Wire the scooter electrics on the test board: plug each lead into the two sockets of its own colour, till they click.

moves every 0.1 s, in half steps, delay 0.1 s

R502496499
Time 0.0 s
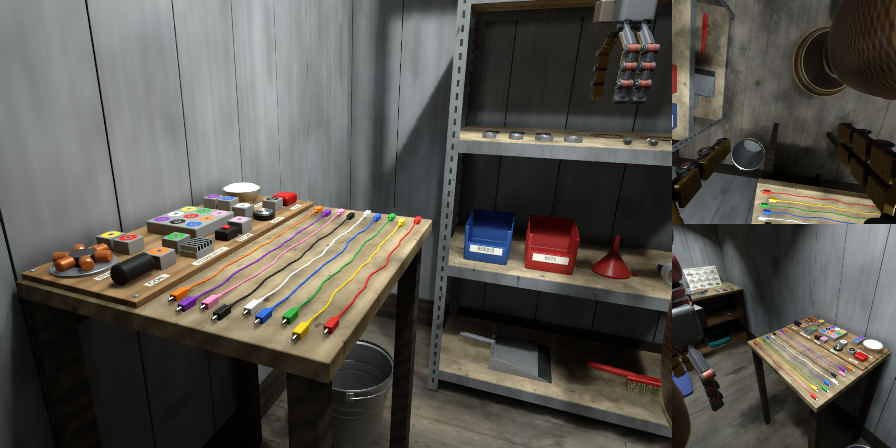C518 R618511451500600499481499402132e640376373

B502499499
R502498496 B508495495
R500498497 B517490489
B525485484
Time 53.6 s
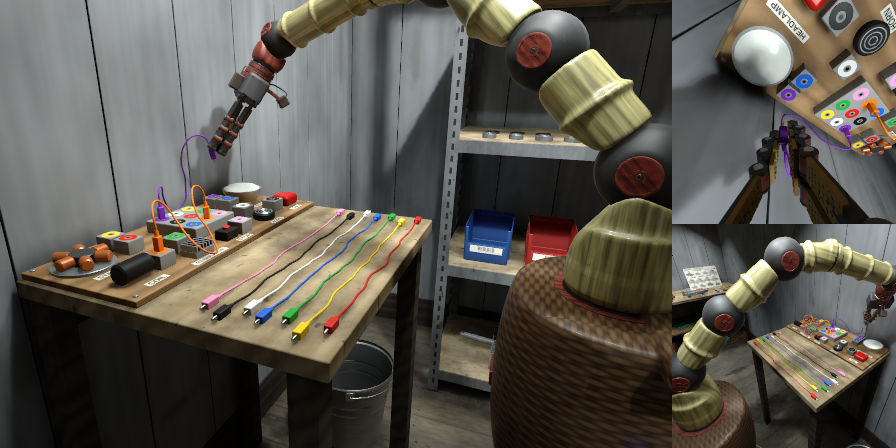C518 R428541510446582480535500406011e542457457

R506570495490508520500
R506546495496506511500
R505526494
R502508493
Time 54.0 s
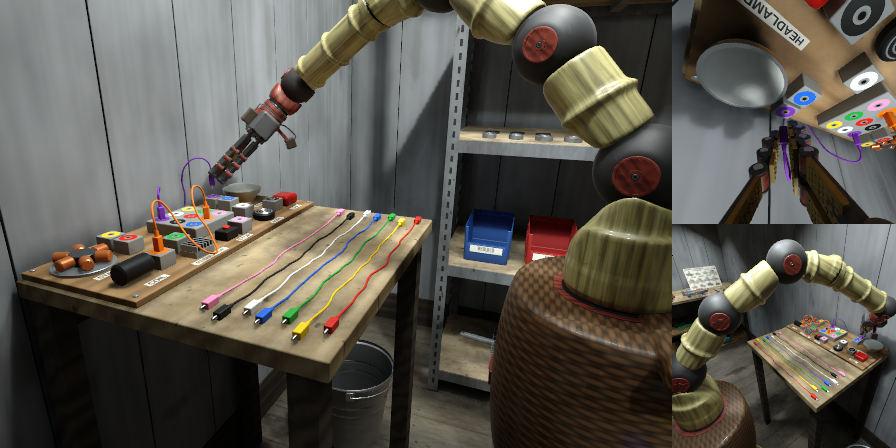C518 R429556509433571478529498404011e544459459

hold
R502500496
hold
hold
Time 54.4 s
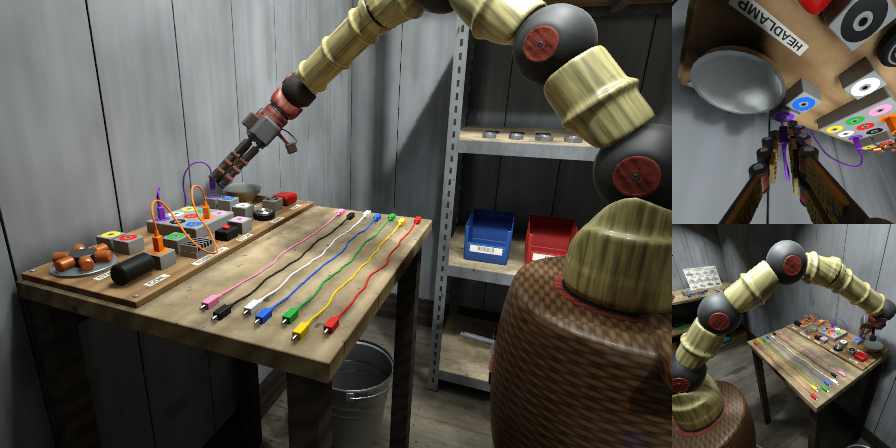C518 R429558509433571478529498404011e544460459

hold
R501496494
hold
R501496494
hold
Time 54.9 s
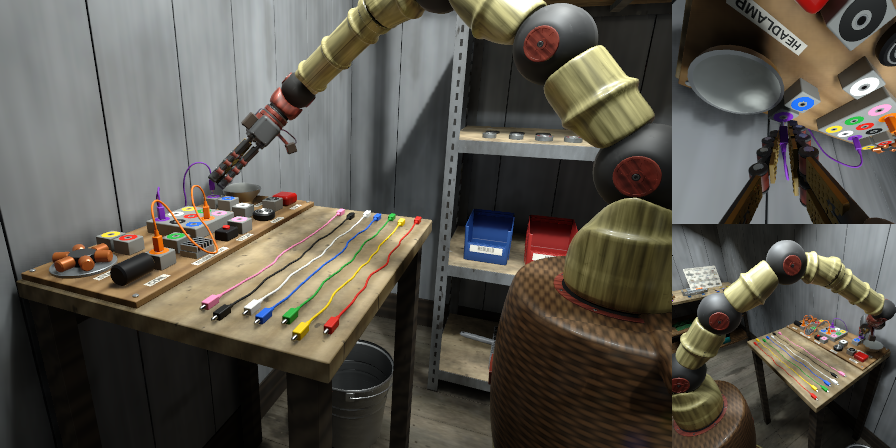C518 R429558508433571478529498404011e544460459

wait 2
R503504498
R504510495
R504512495
R502508496
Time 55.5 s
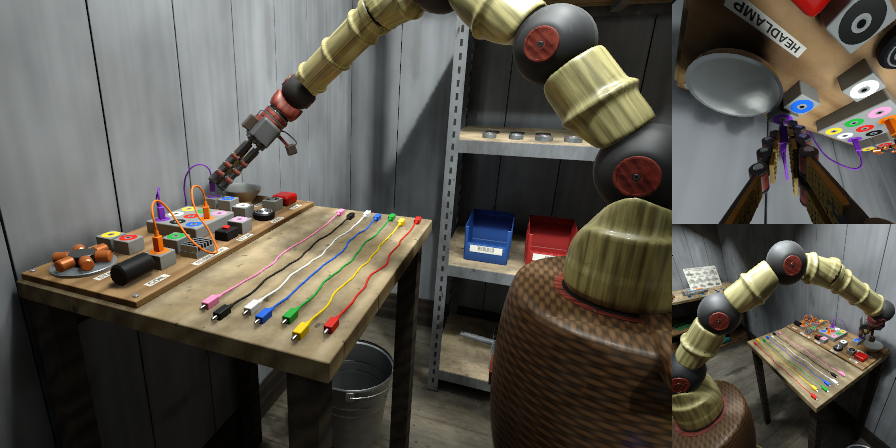C518 R429559508433571478529498404011e543460459

R500512497
R500520497
R500526497
R500530497
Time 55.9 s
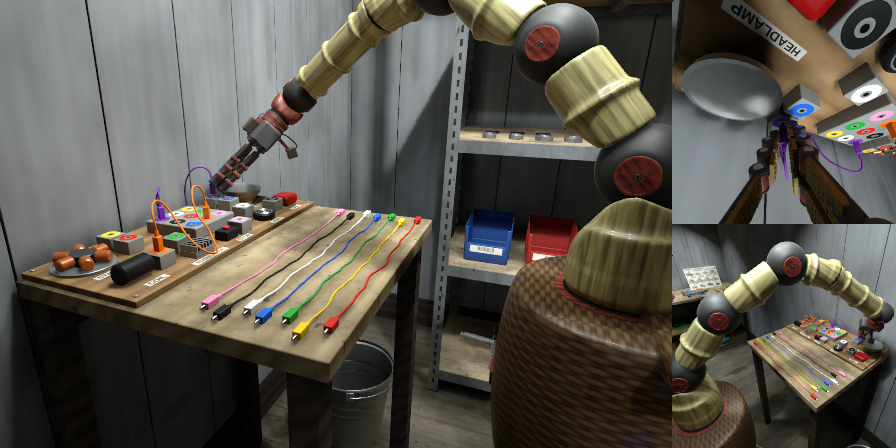C518 R429561508432570478529498404011e543461460

R500538497
R500542497
R501536494
R501534494
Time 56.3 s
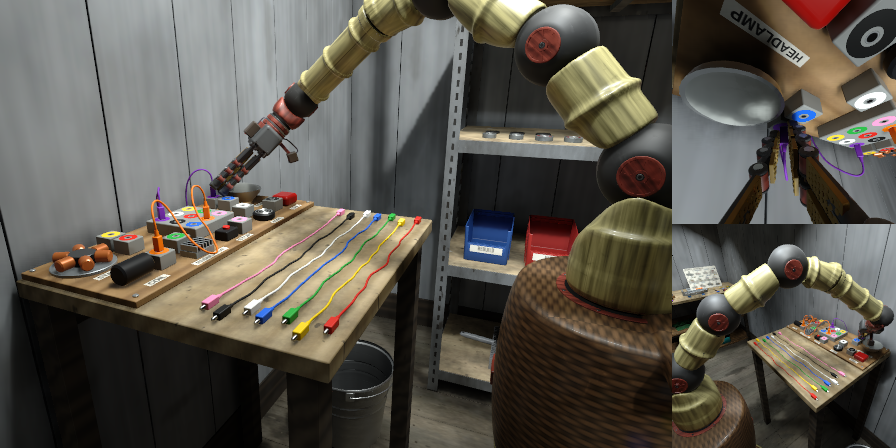C518 R429562508431569478529499404011e542463461

hold
hold
R501514494
R501498494
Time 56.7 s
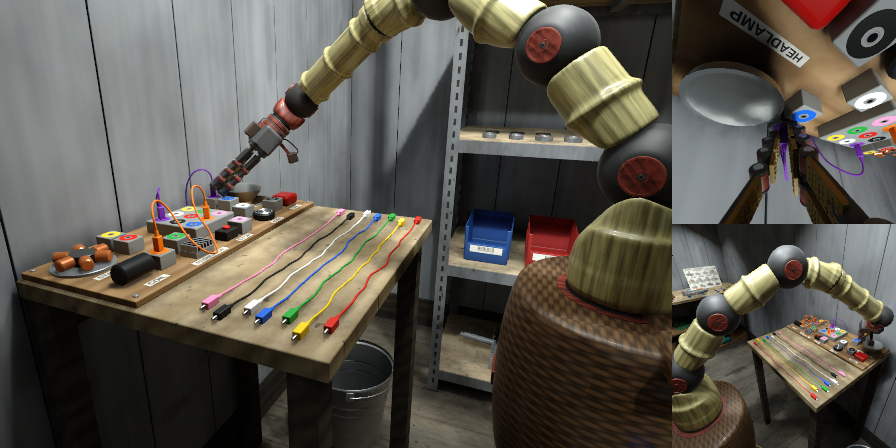C518 R429562508431569478529499404010e542463461

R501496494
R501496494
hold
hold
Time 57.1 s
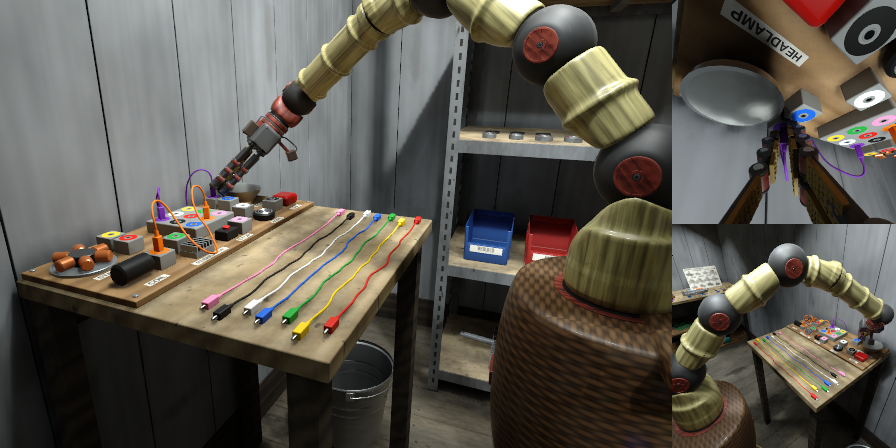C518 R429562508433571478529498404010e543462460

R501496494500500500511
hold
hold
hold
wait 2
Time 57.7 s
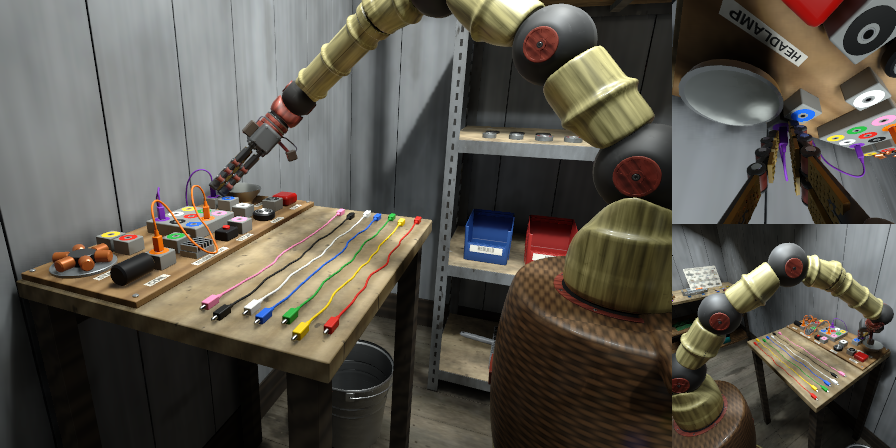C518 R429562508433571478529498404017e543461460

hold
hold
R504490499
R507478499
R507458499500500500503
